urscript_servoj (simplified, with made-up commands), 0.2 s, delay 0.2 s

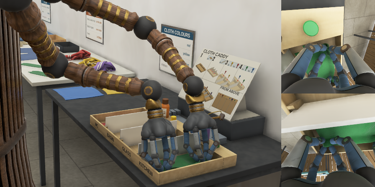R joints -90 50 107 104 -61 -69 3, 569 -125 864, 18 -33 -93, 90 -33 29, 25, tips 0 -27 179, 22 0 179, 0 17 179, -20 0 179. L joints 23 70 -113 79 72 -43 -139, 735 -30 862, 18 -32 -93, 90 -34 29, 24, tips 0 17 179, 20 0 179, 0 -27 179, -22 0 179. Torso joints 501. Base. Camera 488 -1395 1521, -1 96 -29, 100 2 3
right: servoj([-1.5630, 0.8709, 1.8712, 1.8178, -1.0693, -1.2114, 0.0532])
right: rq_move(222)
right: set_thumb([0.000, -0.027, 0.179])
right: set_index([0.022, 0.000, 0.179])
right: set_middle([0.000, 0.017, 0.179])
right: set_ring([-0.020, 0.000, 0.179])
left: servoj([0.4083, 1.2254, -1.9655, 1.3730, 1.2514, -0.7576, -2.4219])
left: rq_move(224)
left: set_thumb([0.000, 0.017, 0.179])
left: set_index([0.020, 0.000, 0.179])
left: set_middle([0.000, -0.027, 0.179])
left: set_ring([-0.022, 0.000, 0.179])
set_torso([0.501])
set_base([0.000, 0.000, 0.0000])

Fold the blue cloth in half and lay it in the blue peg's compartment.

right: servoj([-1.5621, 0.8757, 1.8625, 1.8285, -1.0764, -1.2213, 0.0475])
right: rq_move(223)
right: set_index([0.023, 0.000, 0.179])
right: set_middle([0.000, 0.018, 0.179])
left: servoj([0.4177, 1.2324, -1.9595, 1.3932, 1.2437, -0.7611, -2.4042])
left: set_index([0.021, 0.000, 0.179])
left: set_middle([0.000, -0.026, 0.178])
set_base([0.000, 0.000, -0.0004])
